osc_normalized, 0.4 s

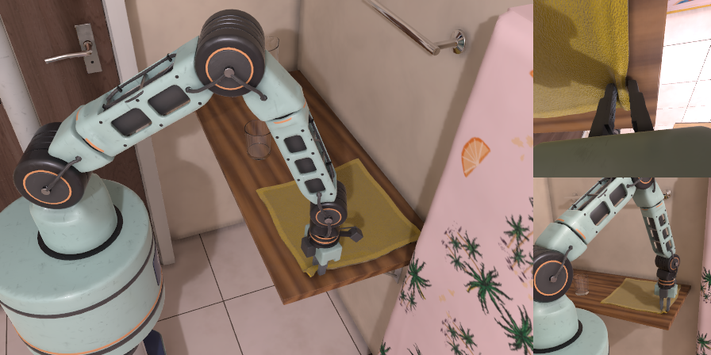R 512 -170 -5, 0 4 -100, 4 -100 -4, 16. Camera 150 -802 939, 26 69 -67, 94 -35 0

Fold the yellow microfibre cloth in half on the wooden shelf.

[-0.003, 0.043, -0.027, 0.005, 0.001, 0.001, 0.79]
